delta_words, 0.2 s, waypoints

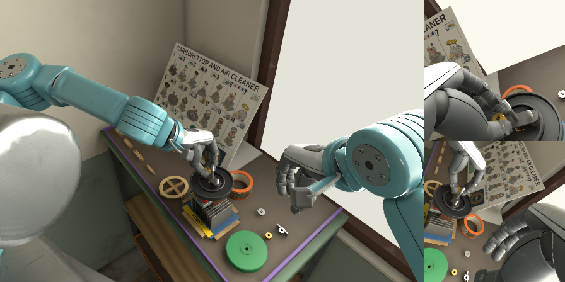R 147 355 283, 0 100 0, -16 0 99, 23, tips 15 28 124, 23 65 125, 7 65 126. L 4 453 436, 23 97 -9, -55 5 -84, 6, tips 18 -38 123, 23 -59 124, 6 -59 124. Base. Camera 620, 2 64 77, 100 -4 0

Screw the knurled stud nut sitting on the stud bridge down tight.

R right 0 tipaway 0 open 1t500500500i500500500m500500500 L up 1 away 3 cw 25 close 6t499483493i499507498m500509496 B500500500
